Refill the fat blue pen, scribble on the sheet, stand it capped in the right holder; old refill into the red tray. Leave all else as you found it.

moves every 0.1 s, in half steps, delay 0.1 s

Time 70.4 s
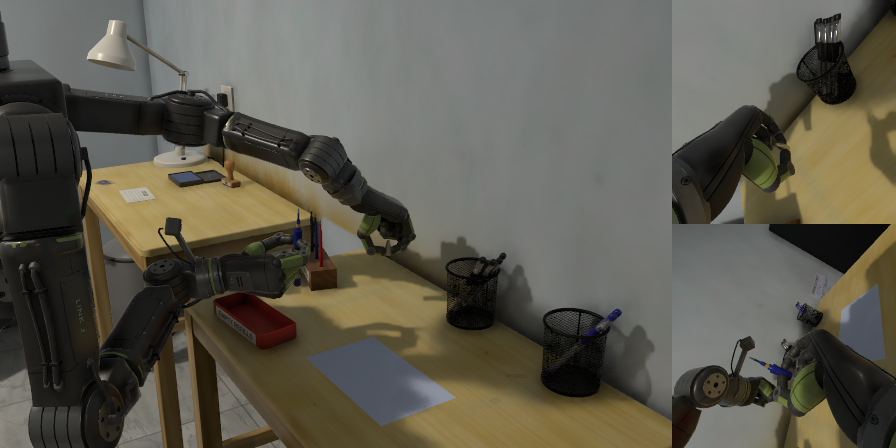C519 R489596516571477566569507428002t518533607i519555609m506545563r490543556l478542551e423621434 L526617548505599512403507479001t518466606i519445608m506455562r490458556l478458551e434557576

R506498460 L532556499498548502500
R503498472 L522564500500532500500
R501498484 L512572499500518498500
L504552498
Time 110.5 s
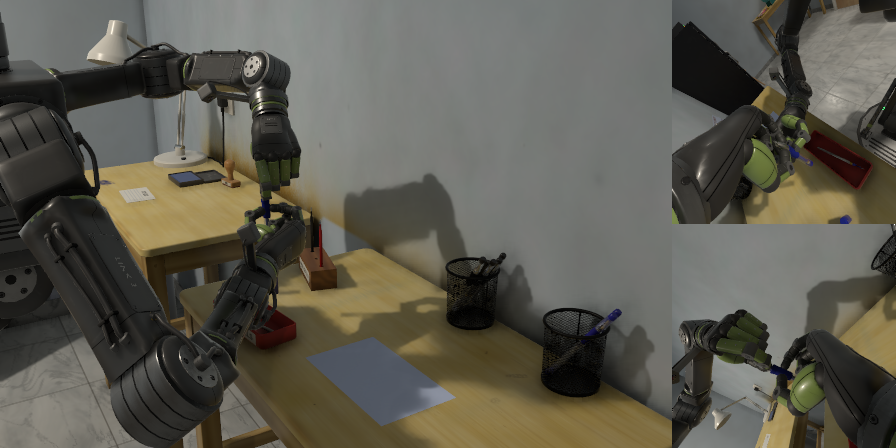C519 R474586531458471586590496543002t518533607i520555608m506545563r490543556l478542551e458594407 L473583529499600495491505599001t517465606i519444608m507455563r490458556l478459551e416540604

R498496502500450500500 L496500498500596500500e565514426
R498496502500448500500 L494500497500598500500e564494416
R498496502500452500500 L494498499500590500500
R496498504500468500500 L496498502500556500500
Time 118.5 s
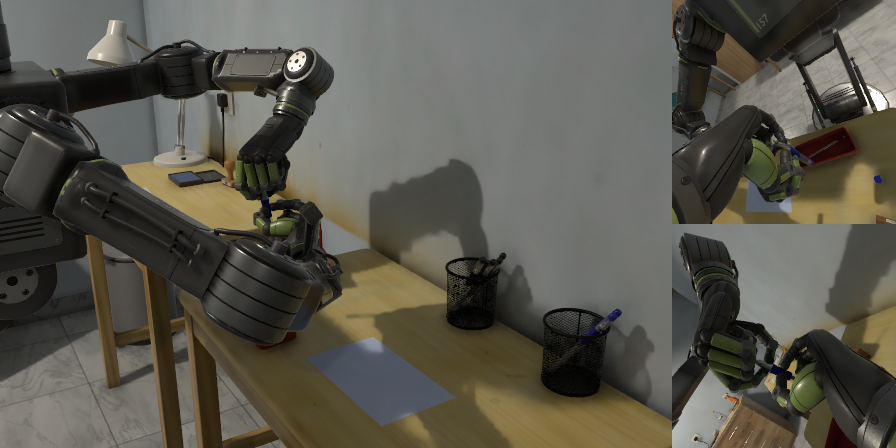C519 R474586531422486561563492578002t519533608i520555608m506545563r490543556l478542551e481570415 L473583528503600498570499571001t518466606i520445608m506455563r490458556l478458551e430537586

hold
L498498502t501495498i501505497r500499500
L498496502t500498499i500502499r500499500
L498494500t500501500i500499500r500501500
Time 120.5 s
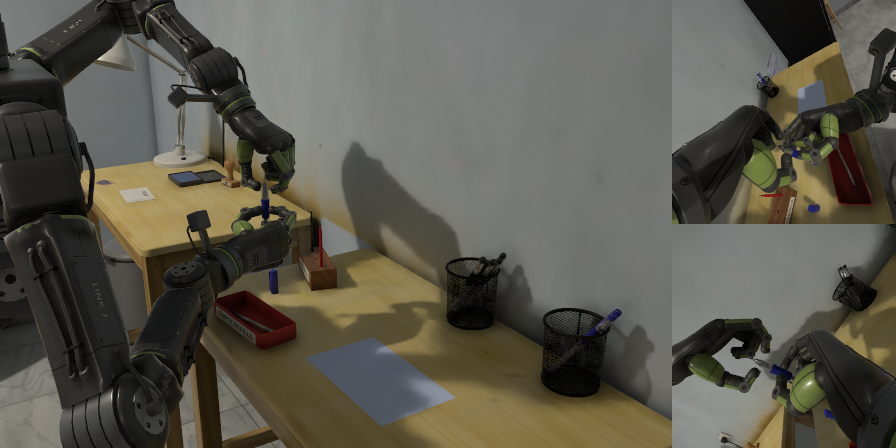C519 R474587531499477597600502501002t519533607i520555608m506545563r490543556l478542551e443607411 L474580530505600498417506555012t517472606i517434608m506457574r490460566l478460559e406507601

R496498502500528500500 L498498502500442500500
R496498502500534500500 L498498502500430500500e522478460
R494496499500542500500 L498498500500420498500
R494498499500544500500 L498496500500414498500e539474429
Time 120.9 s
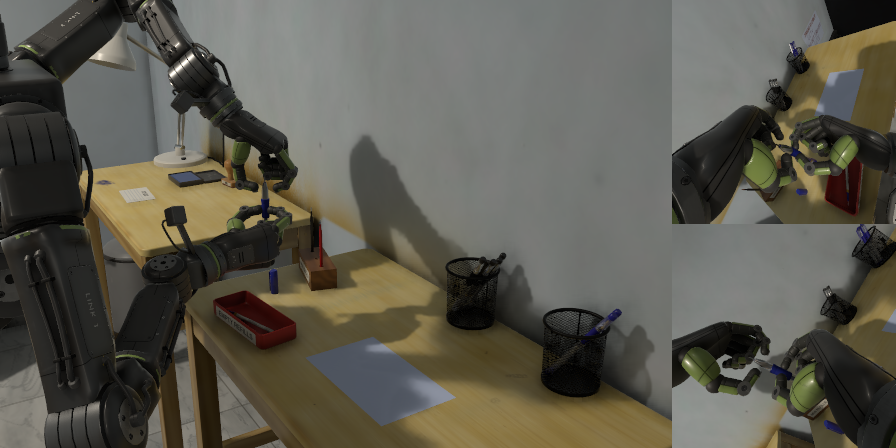C519 R474587531522477595598503478002t519533607i520555608m506545563r490543556l478542551e435613418 L473580531505600501401505512012t517472606i517434608m506457574r490460566l478461560e409501594

R494498501500544500500 L496496500500412498500
R496498502500546498500 L496498500500410500500
R496498502500548498500 L498498500500408500500
R496498502500548500500 L498498500500404498500e556532437
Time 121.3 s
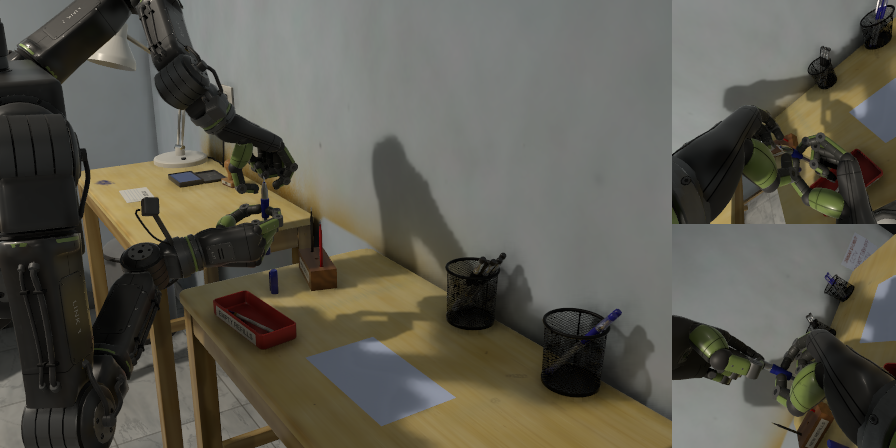C519 R475587531552477582585502447002t519533607i520555608m506545563r490543556l478542551e421621433 L473580531505600505414507450012t517472606i517434608m506457574r490460566l478461560e417497579

R496498502500546500500 L496498498500406498500e564570464
R498498502500530500500 L496502500500440502500
L498502500500478502500e516526495
hold
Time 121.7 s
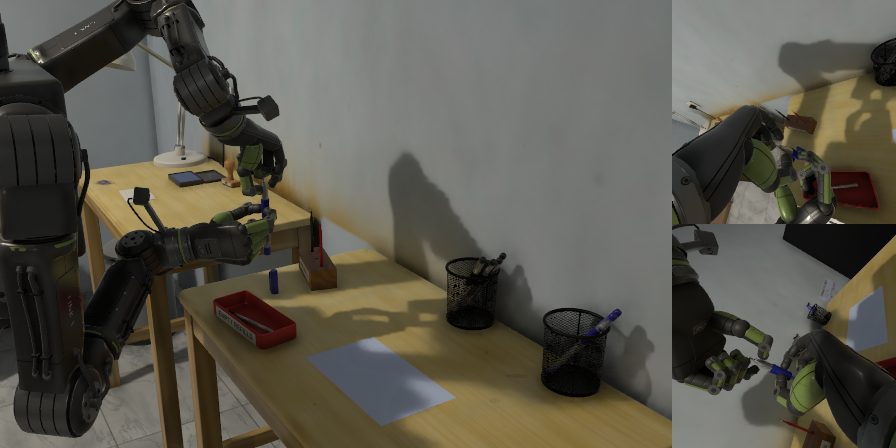C519 R475587530572477565567502426002t519533607i520555608m506545563r490543556l478542551e411623449 L473580531503600507451508413012t517472606i517434608m506457574r490460566l478461560e428506569

Rt500508497
R498498500500500500500t500509496i501491493 L498500500t500495500i501505500
Ri501490493 L496510502498502502500
L496518502498502504500i500505500e509522511
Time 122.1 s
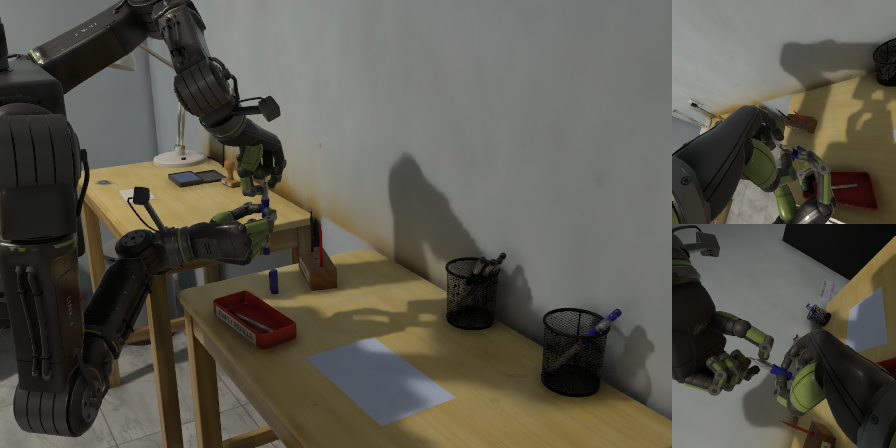C519 R475586530572477565567502426002t519533607i519555608m506545563r490543556l478542551e411623449 L473580531503600507451508413009t517470607i518436608m506457574r490460566l478461560e429507569

Li500505500e511528513
L498504500t500499500i500505500
Lt500499500i501506500e505520509
Lt500497500i501506500
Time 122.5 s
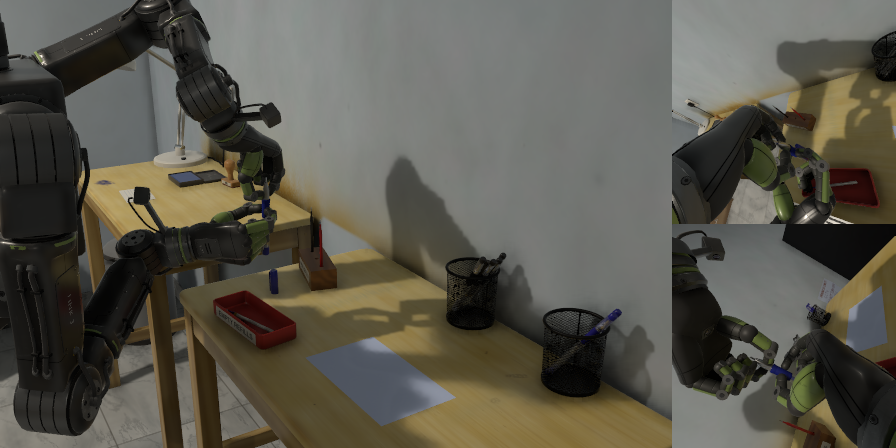C519 R475587530572477565567502426002t519533607i519555608m506545563r490543556l478542551e411622449 L472582531501600507451506413003t517467607i518442608m506457574r490460566l478461560e430511571

Lt500496500i500501500e505520507
R498496500500496500500 L498498500500508500500t501498498i501503497r500500499
R500498500500480500500 L500500500500540500500t501495496i501506495m500500497r500500497l501499498
R502498500500460500500 L500500500498576500500t501493495i502509494
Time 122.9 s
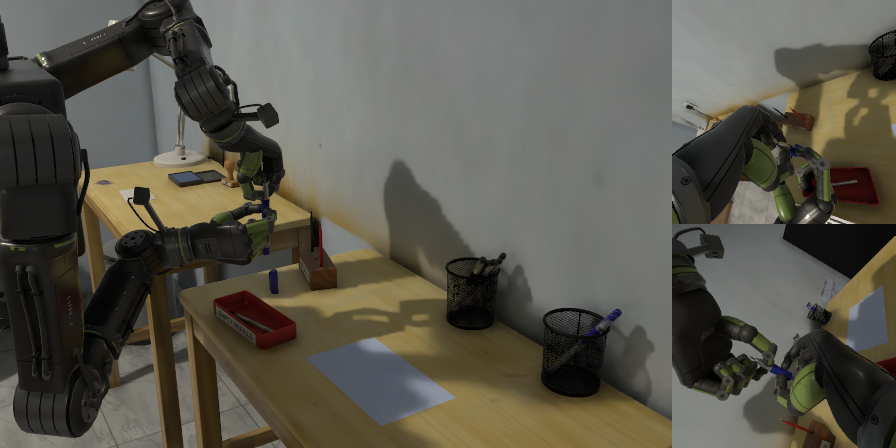C519 R475586530570477567569502428002t519533607i519555608m506545563r490543556l478542551e411623449 L472582531501600506446506416001t517466606i519443608m506456574r490460566l478461560e431514573

R502498500500450500500 L500500500498594500500m500500497r500500497l501499497
R502498500500450498500 L500498500498598500500t501492497i502509496m500500497r500500497
R502498500500450498500 L500498498498598500500i501509496m500500497r500500497l500500498e442514587
R502498500500450500500 L500498498498596500500m500500497r500500497l500500498
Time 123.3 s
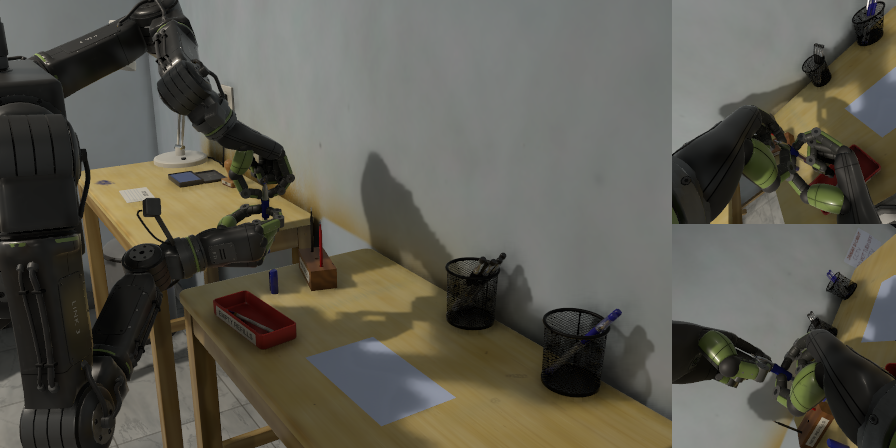C519 R475587531543477587590502457002t519533607i519555608m506545563r490543556l478542551e421621432 L473583531504600503405505469000t518465606i520444608m506456570r490460562l479460556e423515589

R502498500500454500500 L498498498498592500500m500500497r500500497l500500498
R502498500500458500500 L498498498498584500500e455522552
R502498500500462500500 L500498500498574500500m500500497r500499497l500499498
R502498500500466500500 L500498498498566500500
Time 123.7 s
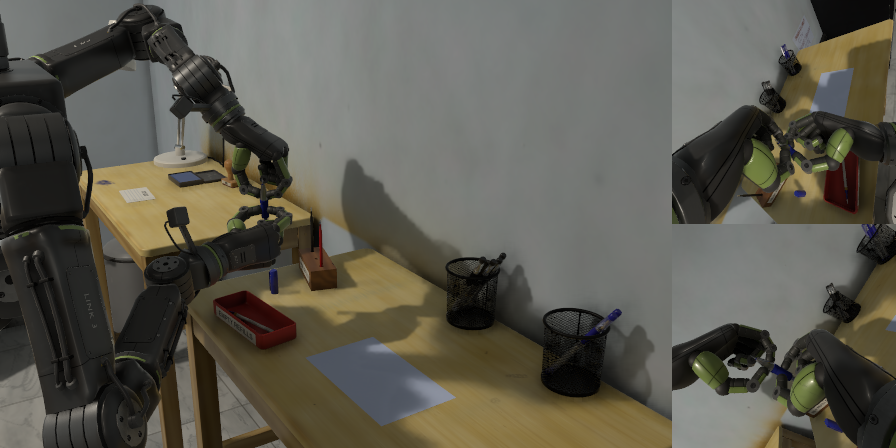C519 R474586531511477597599502489002t518533607i519555608m506545563r490543556l478542551e435613417 L473583530504600499406504533000t518465606i519444608m507456566r490460559l479460554e411520603

R502500500500470500500 L498500498498558500500
R502498500500472500500 L498498498498554498500m500499498r500499499l500499498
R500498500500472500500 L498498498500554498500
R500498502502472500500e524480484 L498498498500556500500
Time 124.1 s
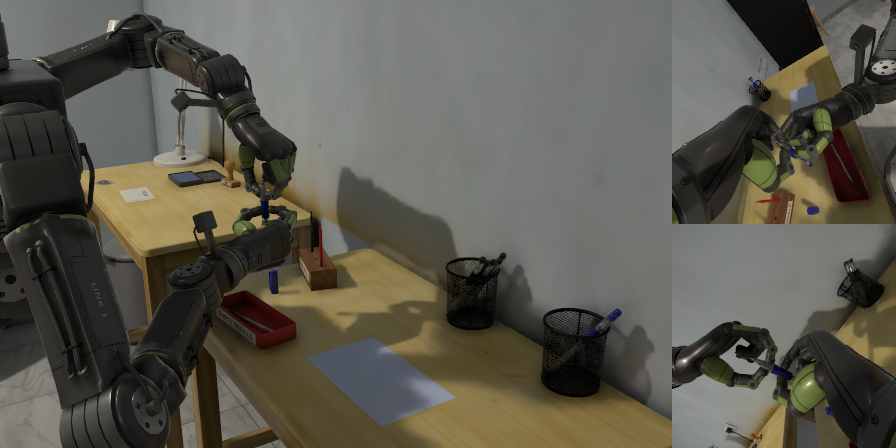C519 R474586531489476597599502511002t518533607i519555608m506545563r490543556l478542551e443606410 L473583530503600496428505569000t517465606i519444608m507456564r490459557l478459552e408525608

R500496502502472500500 L498498498500558500500t501495497i502506496m500499499r499499499
R500496502500472500500e517484492 L496498498498558500500t501497499i501504498
R500498502500472500500 L496500498498556500500i501505497
R500500502500472500500 L496500498500556500500t500496498i500506497r500499500
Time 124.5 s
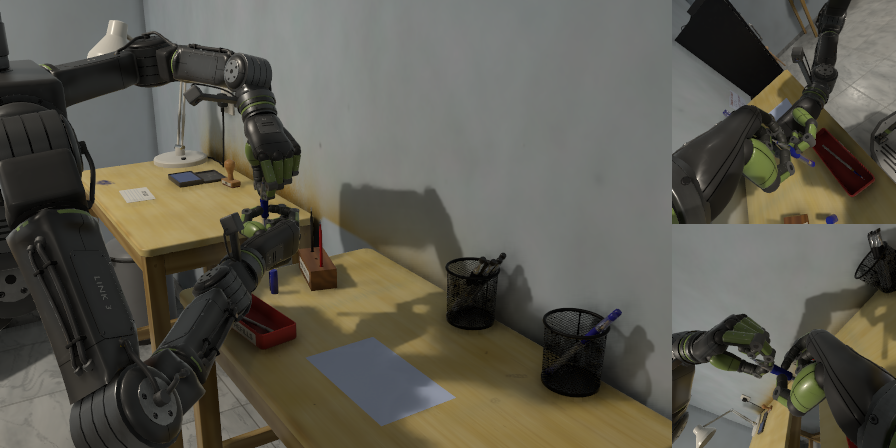C519 R473586532470476592595502532002t518533607i519555608m506545563r490543556l478542551e447602408 L473583529500600494463505593001t518466606i519444608m507455563r490458556l478458551e412534607

R500498502500468500500 L496500498500562500500t500495497i501507496e535526471
R502496502500464500500 L498498498500568498500t500493497
R502496502502458500500 L496498498500580498500i502508495
R500496502502454500500 L494500497500590500500t500492496i502509495
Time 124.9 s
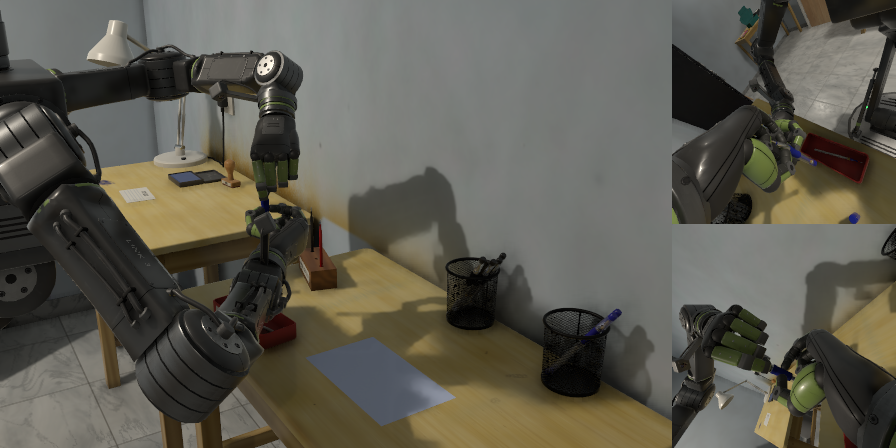C519 R473586532449476582585502553002t518533608i519555608m506545563r490543556l478542551e465587407 L473583529498600494509506599002t518466606i519444608m507455563r490457556l478458551e419540601

R498496502500450500500 L494500497500596500500e564496416
R496496502500452500500 L494498497500590500500
R494494503500468500500 L496498500500558500500
Le510494477
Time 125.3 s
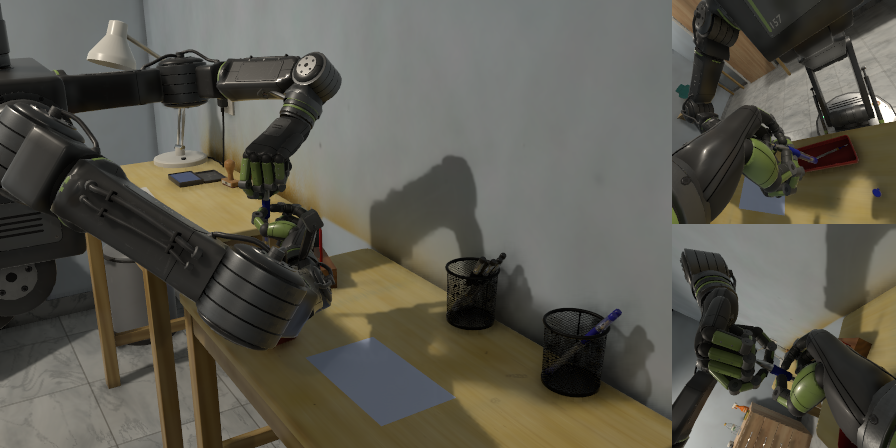C519 R473586531425476562563501577003t518532608i519555608m506545563r490543556l478542551e480572415 L473583528494600495567508574002t520466607i520445608m507455563r490457556l478458551e431541585

R492496503
R494494501500498500500
R496492502 L498496500
hold
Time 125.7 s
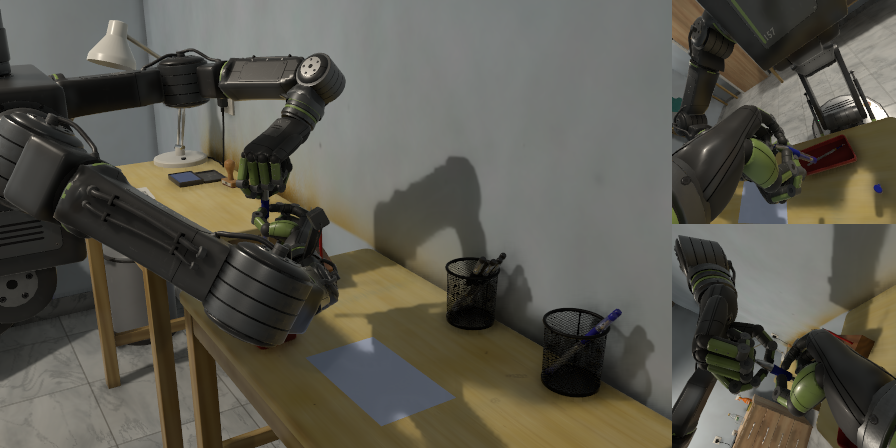C519 R473586531423476560561502579002t518533608i519555608m506545563r490543556l478542551e481571416 L472583529493600495570508571002t520466607i520445608m507455563r490457556l478458551e432541583

Lt498493496i501506496
L498498500t499498499i500502499
L498496500t500501500i500499500
L498494500t500504500i499497500
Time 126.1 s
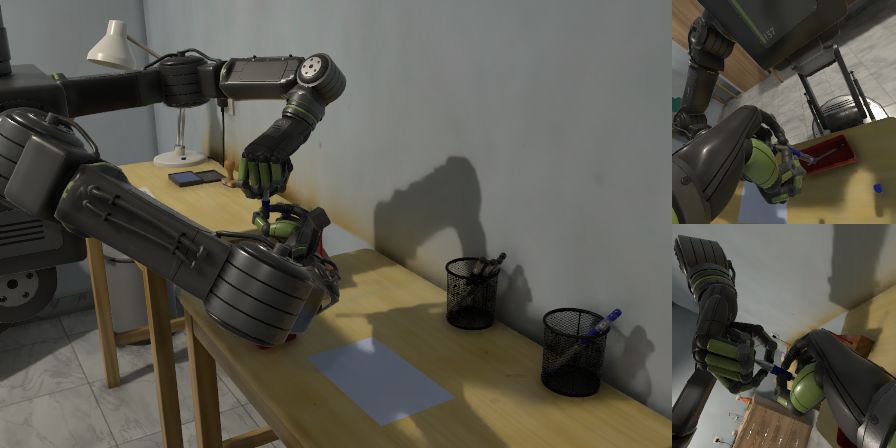C519 R473586531423476560561502579002t518533608i519555608m506545563r490543556l478542551e481571416 L472583529493600496570508571002t521466607i520445608m507455563r490457556l478458551e432541583

R496496502500502498500 L498492502502492498500t500506500i500494500
R498496500495520493500 L502490502502460496500t498509501i499489500m500501505r500501502l501502502
R498496498491538491500 L504488502502428496500t496507500i498491500m500502507r500502506l501503503e462490563
R494498497491544493500 L500492502502414498500t497502499m500501508r500501505l501502506e451488572
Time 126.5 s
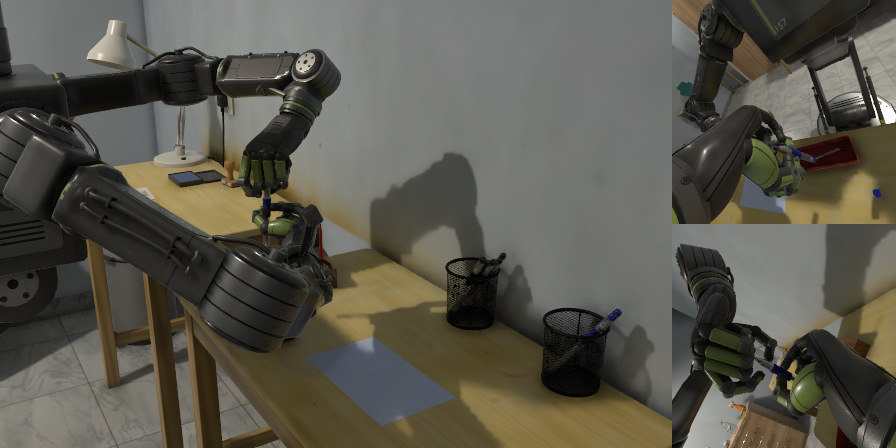C519 R474586531429480567569502573002t519533607i519555608m506545563r490543556l478542551e480572414 L473581528495600496556506583013t520474607i519437608m507455565r490458557l478459552e431540586

R494498499496542496500 L498494502500416498500t499497499m500501507r500501503e448488567
R494500499498536498500 L498498504498428498500t500496499r500500502l500500503
R496498500500530500500 L500498504498440498500t500497500r500500502l500500502
R494496503500524500500 L500498502500450500500m500500501r500500502l500500502e467480529
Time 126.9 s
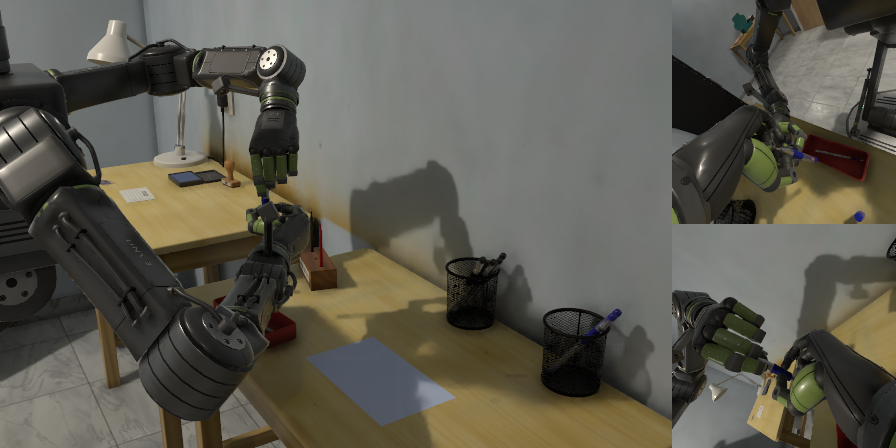C519 R473586532450484585586502551002t519533607i519555608m506545563r490543556l478542551e467585406 L474581529499600495502505600013t518473606i517433608m507457573r490459562l479461557e420537600

R496496500502522500500 L500498502500456500500r500500502
R498496496502522498500e353610545 L498498502500458498500r500500502l500500502
R503500494500520500500 L496498502498466498500
R502502496498512500500 Lr500501501
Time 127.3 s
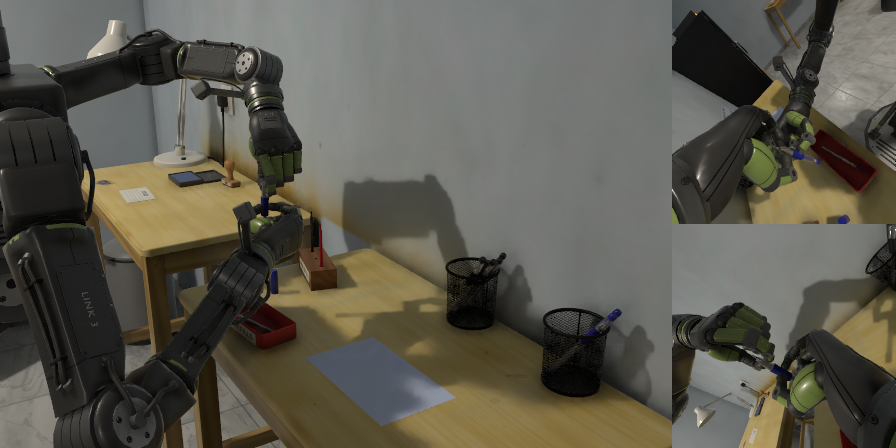C519 R473586532464483592593502537002t519533607i519555608m506545563r490543556l478542551e441609410 L474581529502600495470505595012t518472606i517433608m507457574r490459565l478461559e414533605

L500500502500496500500r500501501
hold
hold
L498504502497502508500t500495500i501506500
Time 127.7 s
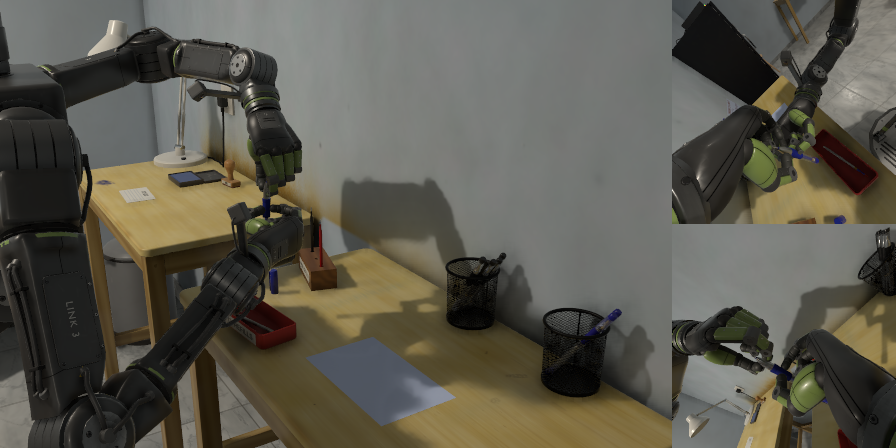C519 R474587532467484593594503534002t519533607i519555608m506545563r490543556l478542551e432614414 L474581529502600495466506594012t518472606i517433608m507457574r490460566l478461560e412532606

R496498500 L498510504493502513500
L500510504495500510500
Li500506500
L496500500i500506500
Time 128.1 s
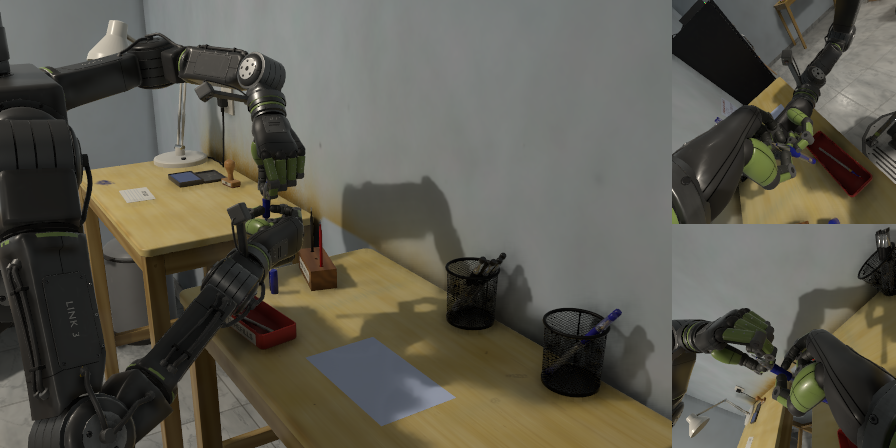C519 R474587532467484593594503534002t519533607i519555608m506545563r490543556l478542551e432614414 L474583529495600492466506594005t518468607i518439608m507457574r490460566l478461560e414535605

L496498500500500500500t500504500i501506500e498492500
Li501506499
L498498500500502500500t500498499i500502498l501500499
R498496502502492500500t500510495i501491494 L498498500498516500500t500493498i500504497m500500498r500499498l501500498
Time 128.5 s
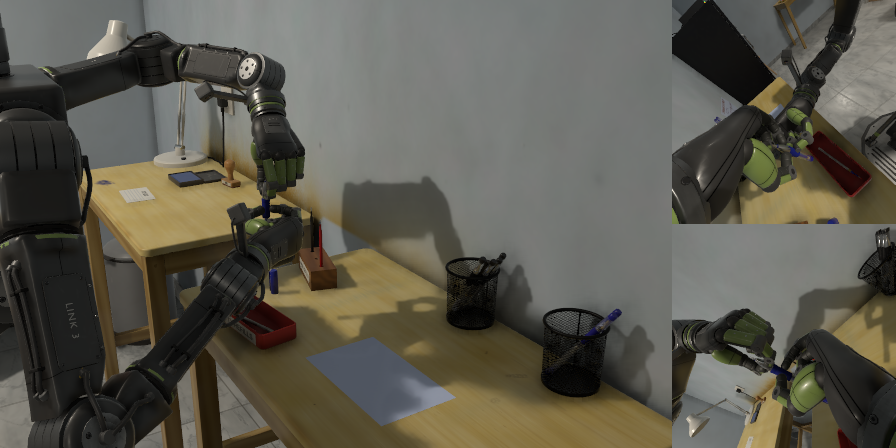C519 R474587531467484593594502534002t519533607i519555608m506545563r490543556l478542551e432614414 L474583529495600492466506594004t518471607i519446608m507457574r490460566l478461560e413534605

R493494507502482500500e619426453 L498500500498530500500t500490496i501506495m500500497r500500497l501500497
R500498504502480500500e657386448 L500500498498536498500t501492496m500500497
R504500498500482500500e646372467 L498498498496538498500i502508495m500500497r500500497l501500497
R504500496500482500500 L496498498496540500500m500500497r500500497
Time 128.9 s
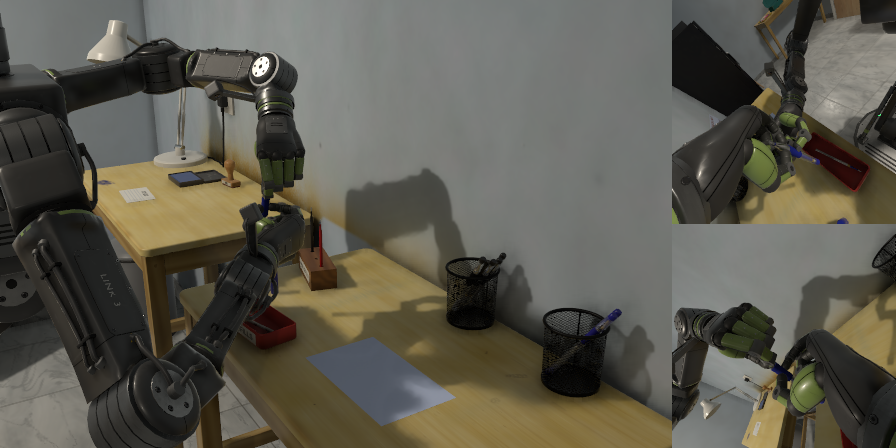C519 R473586532457482588590502544002t518533607i519555608m506545563r490543556l478542551e452601407 L474583530494599491487508599001t518467606i519445608m507457571r490460563l479461557e416537603

R500498498500478500500 L494498497498546500500m500500497l501500498
R498500502502468500500 L494500497496560498500t499494497m500500497r500500497l500500498
R500498504502460500500 L496498500496576498500e548512438
R499498506502452502500 L496498500494590497500m500500497r500499497l500500498
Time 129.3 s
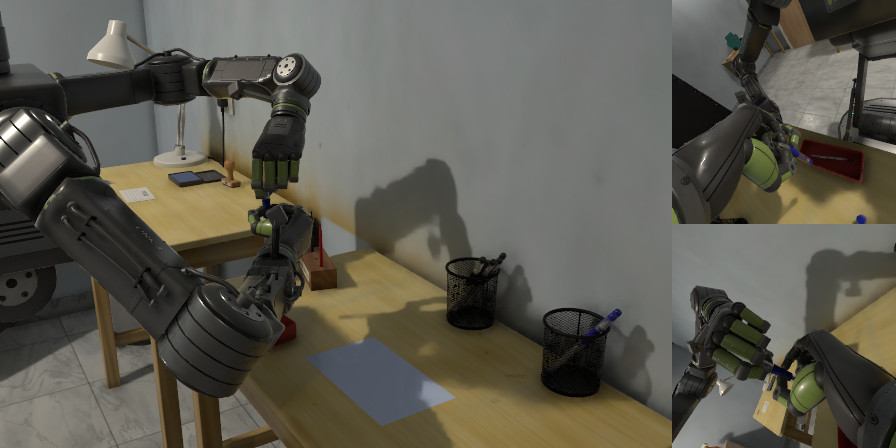C519 R474586531441481579580501560002t518533608i519555608m506545563r490543556l478542551e472580407 L474583529491599491526511596001t520466606i520445608m507457567r490460560l479461554e423542596

R497498506502450502500 L496498500494590497500
R494498503500468500500 L496498500496558498500m500500497r500499498l500499498
R492498503498488498500
L494498501
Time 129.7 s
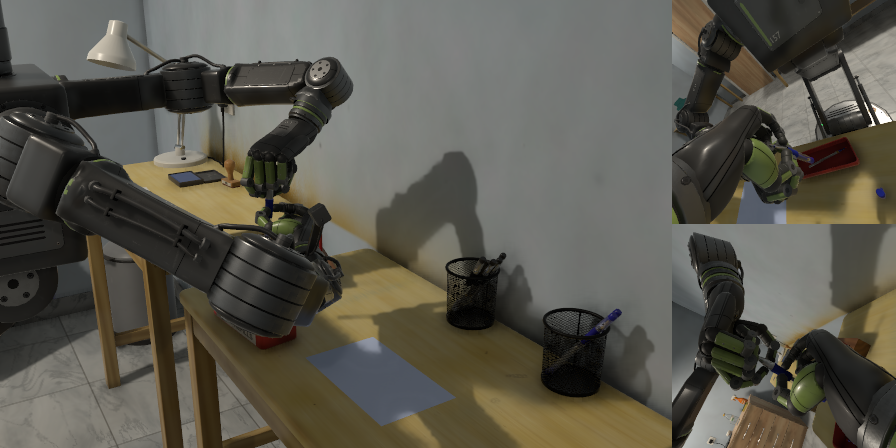C519 R474586531423479561562502579002t518533607i519555608m506545563r490543556l478542551e482569415 L474583529488599492569514571000t520466607i520446608m507457564r490459557l479460552e433543581

Lm500498499r499499499l500499499
L498498500502500500500t498495497i500505497m500499499r500499499
L500496500t500499499i500502499m500500501r500499500
Lt500501500i500499500m500501501r500501501l500501501e500488496
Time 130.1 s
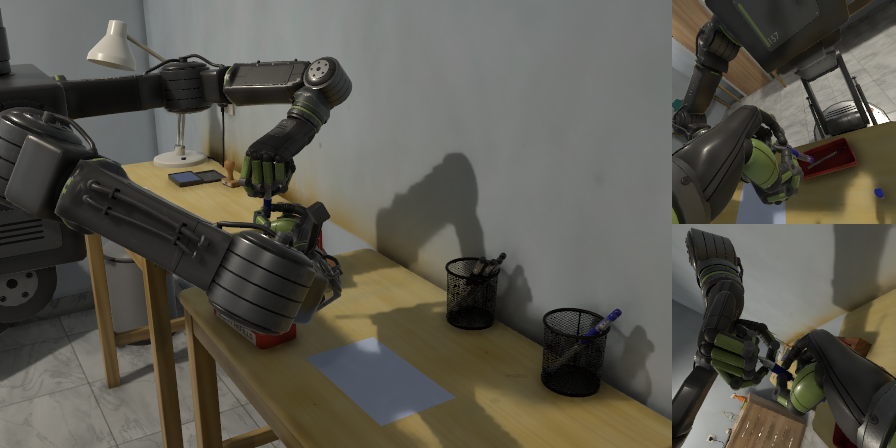C519 R473586531423480560561502579002t518533607i519555608m506545563r490543556l478542551e482568416 L473583529488599493570513570001t520466607i520446608m507455563r490458556l478459551e433543581

L498492500t500504500i500496500r500501501
L498486502t499506501i500493500
L500470502t497514500i498482500m500501505r500500503l501501504
L500460502t497510501i498486500m500500506r500501504l501501503
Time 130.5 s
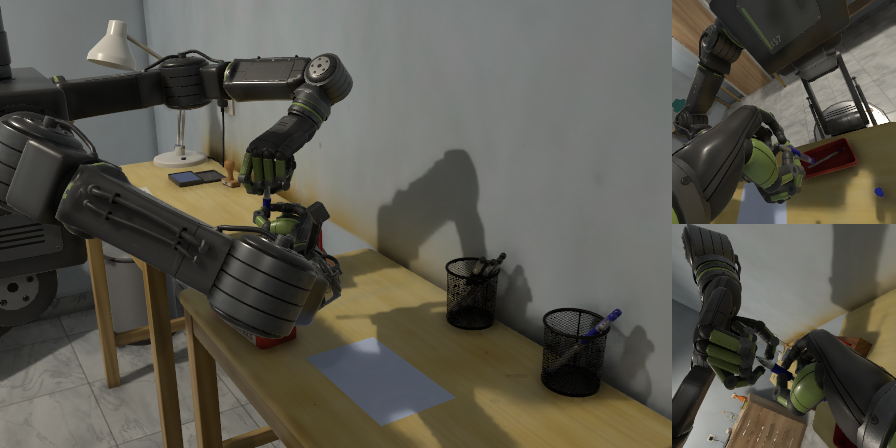C519 R473586531423480560561501579002t518533607i519555608m506545563r490543556l478542551e483569416 L473581529488599493570513571008t520471607i520440608m507456564r490459557l478460552e433541580

L500452502t498505499i498491500m500500506
L500456502t499499499m500500506r500499504l500499503
L498472500i499500500r500500504l500500503
Lr500499503l500500503
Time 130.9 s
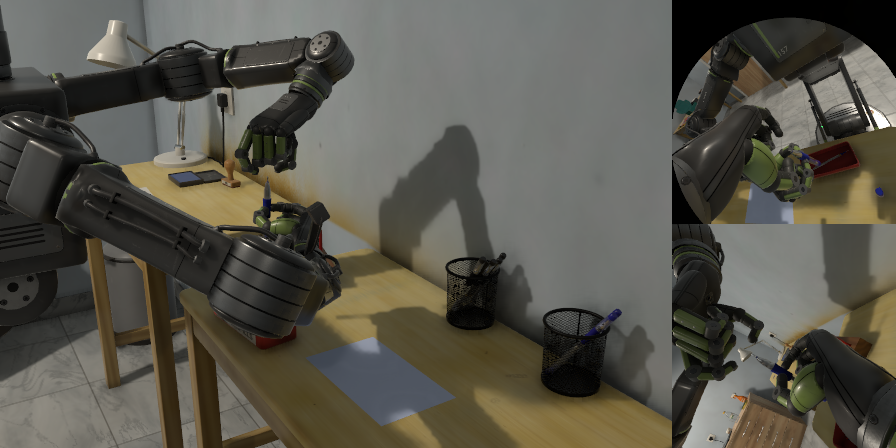C519 R473586531423480560561501579002t518533607i519555608m506545563r490543556l478542551e483569416 L474572529489599493570513571021t517478606i518428608m507457572r490459562l479461556e434537579

Lr500500502
L498498502m500499501r500500502l500500502
hold
L487498507
L451496528
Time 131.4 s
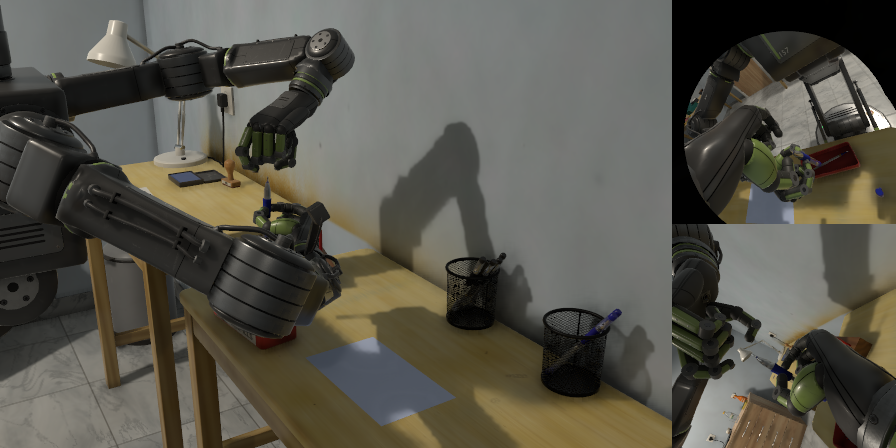C519 R473586531423480560561502579002t518533607i519555608m506545563r490543556l478542551e483569416 L474571529488599493569513571020t517477606i517429608m507456574r490460566l478461560e434536579

R500496498500500496500t500508496 L421494547
R507494489496504478500 L430494546e451502574
R518492476492510457500 L455498528
R525490464491512447500 L475498512
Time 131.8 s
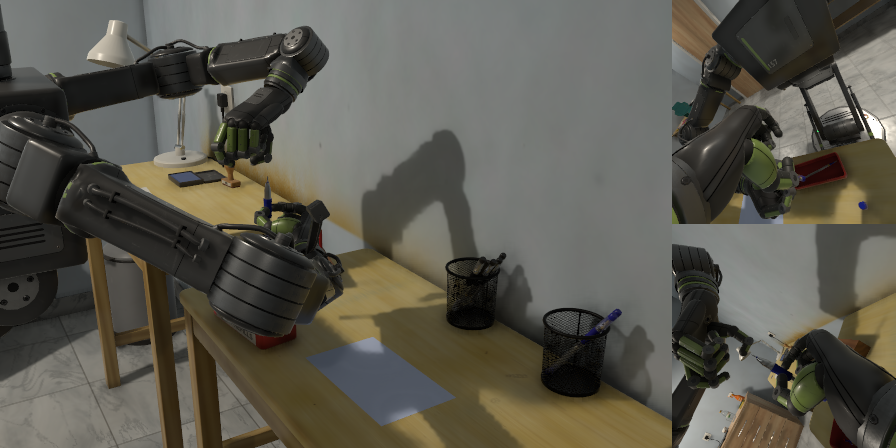C519 R474586530422486561562498578002t518533607i519555608m506545563r490543556l478542551e482568414 L462571537489599493570513571020t517477606i517429608m507456574r490460566l478461560e426537593

R528490460491512443500 L481498506
R528490460491512441500 L483498510
R527490464491514441500 L481498512
R525488466491514441500 L481498512
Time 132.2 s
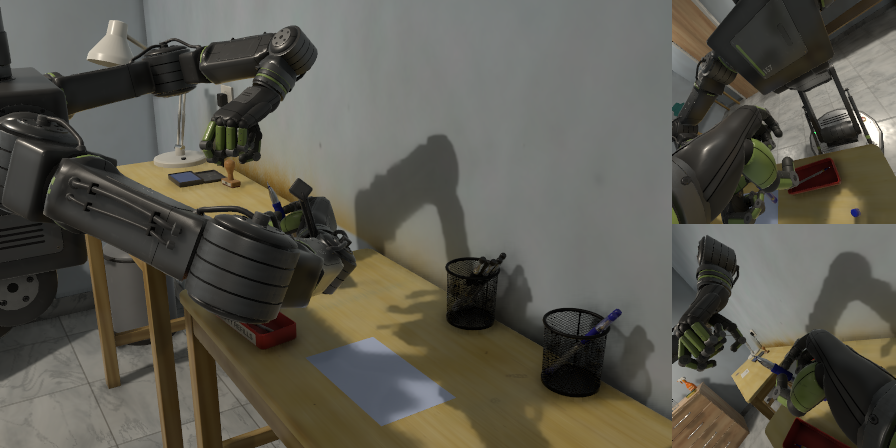C519 R481586522430521568564477573002t518533607i519555608m506545563r490543556l478542551e479559404 L458571539489599493570513571020t517477606i517429608m507456574r490460566l478461560e423538596

R523488464491512441500 L481498510
R526490462489512441500 L483498510
R526490462489514441500 L483496510
R525490464491514441500 L483496510
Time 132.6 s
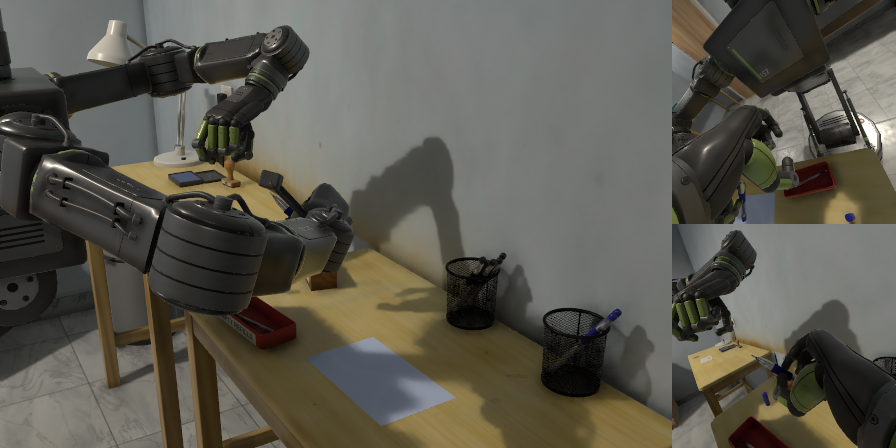C519 R488585514454553571556455570002t518533607i519555608m506545563r490543556l478542551e473553396 L455571541488599493569513571020t517477606i517429608m507456574r490460566l478461560e420538600

R523490464491514443500 L481498510
R523490464489514443500 L481498510
R525492464489512441500 L483498510
R525498464489508441500 L485498509e491494509
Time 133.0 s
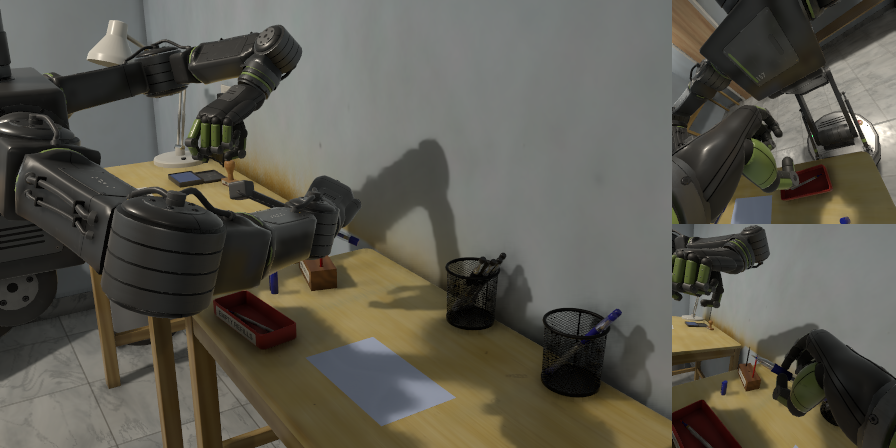C519 R495584506489571570540439568002t518533607i519555608m506545563r490543556l478542551e465549388 L451571543488599493570513571020t517477606i517429608m507456574r490460566l478461560e417539602

R526510462487504445500 L487498507
R528526460483496444500
R528540460479490444500
R530544461477488444500
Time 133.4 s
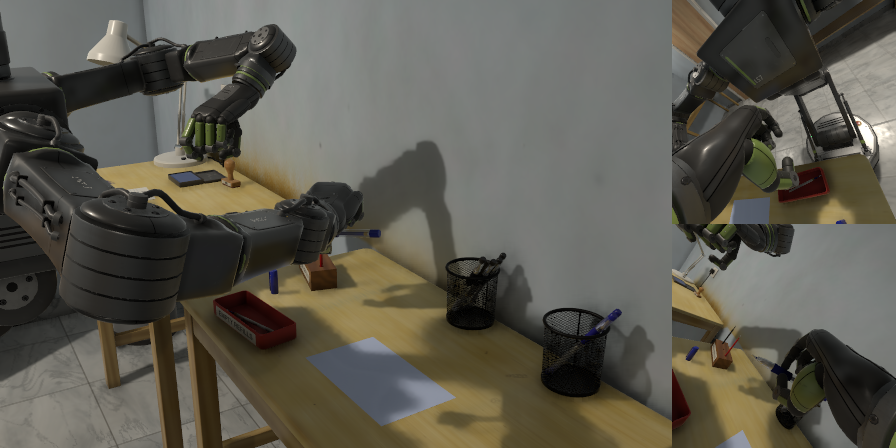C519 R502587497522575562514434574002t518533607i519555608m506545563r490543556l478542551e459549384 L449570544488599493570513571020t517477606i517429608m507456574r490460566l478461560e415538604

R530544461477488444500
R530546461477488444500
R528546460477488444500
R528546458475488443500
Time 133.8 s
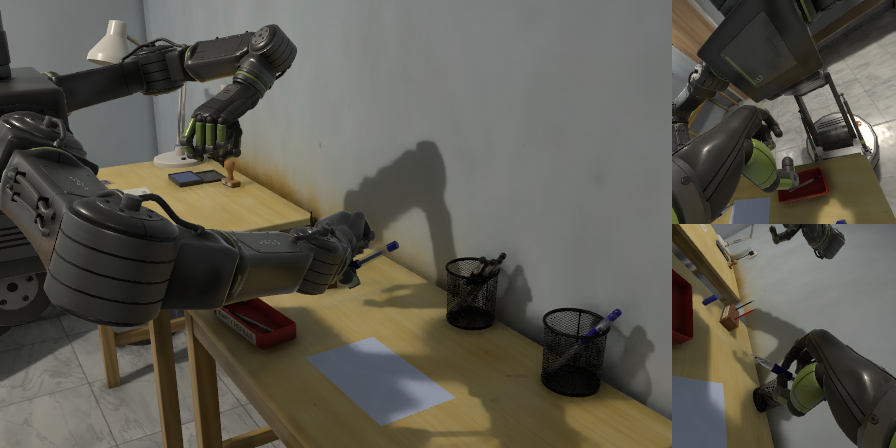C519 R510597488548570552483449584002t518533607i519555608m506545563r490543556l478542551e457548382 L449570544488599493570513571020t517477606i517429608m507456574r490460566l478461560e416538604

R528546458475488443500
R528546460477488444500
R530546461477488442500
R530546459477488442500
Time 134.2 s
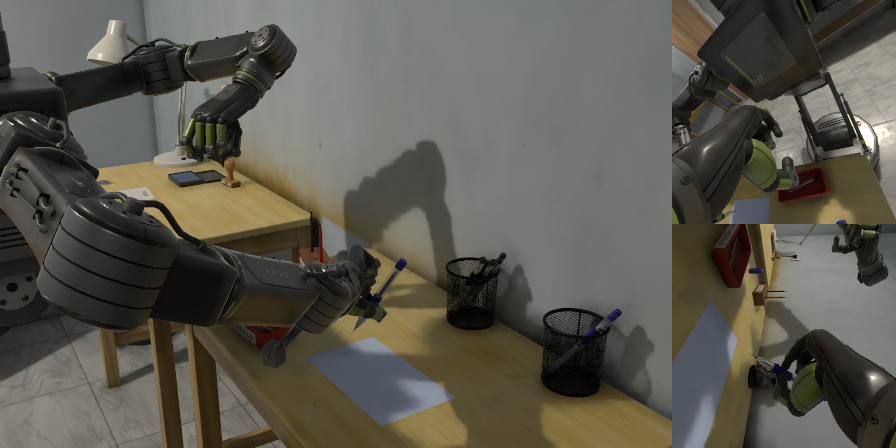C519 R518606479570555546460476588002t518533607i519555608m506545563r490543556l478542551e457549382 L449570544488599493570513571020t517477606i517429608m507456574r490460566l478461560e416538604

R526542462479488448500
R514524477485494468500
hold
hold
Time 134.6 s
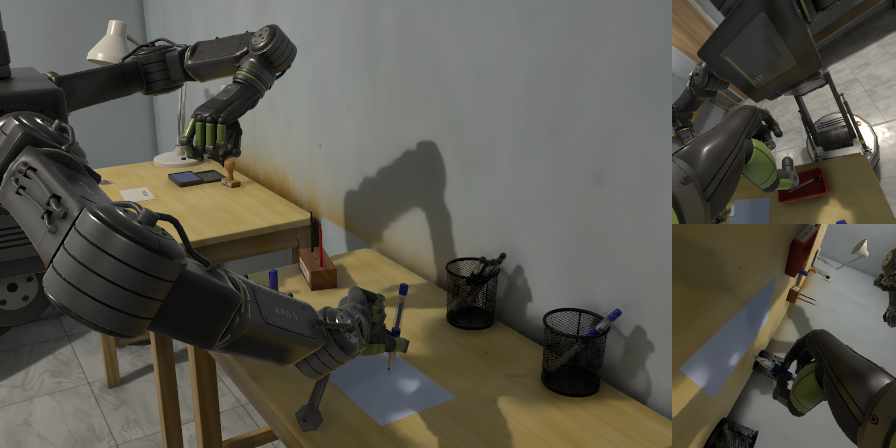C519 R524614471582535545450505586002t518533607i519555608m506545563r490543556l478542551e457550383 L450570544488599493569513571020t517477606i517429608m507456574r490460566l478461560e415538604

hold
hold
R498502504
R498522524502500498500
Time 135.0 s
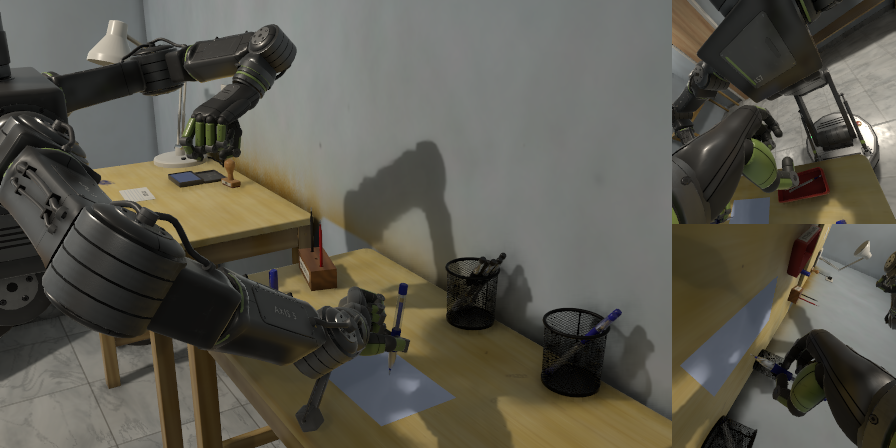C519 R524614471582535545450506587002t518533607i519555608m506545563r490543556l478542551e457550383 L449570544488599493569513571020t517477606i517429608m507456574r490460566l478461560e415538604

R496540542504500498500
R497532532
R497514512
R496504502
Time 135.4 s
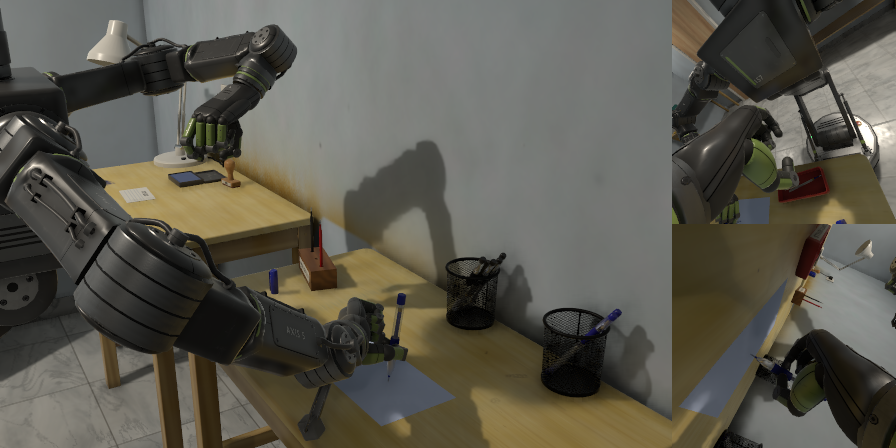C519 R524621477582534546450504587002t518533607i519555608m506545563r490543556l478542551e462556386 L450571544488599493569513571020t517477606i517429608m507456574r490460566l478461560e415538604

R498502498
R506500480
R515500463
R520500454
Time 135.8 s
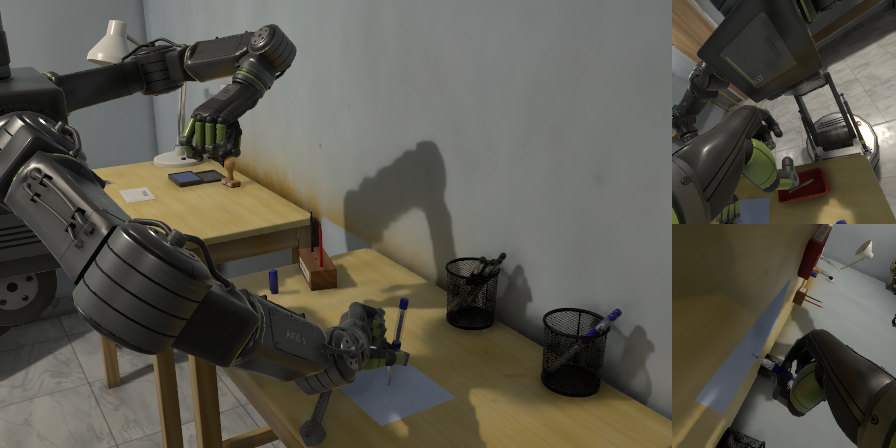C519 R525622474582533546450504587002t518533607i519555608m506545563r490543556l478542551e462556386 L449570544488599493570513571020t517477606i517429608m507456574r490460566l478461560e415538604

R516500459
R499498490
R480498526
R470498543
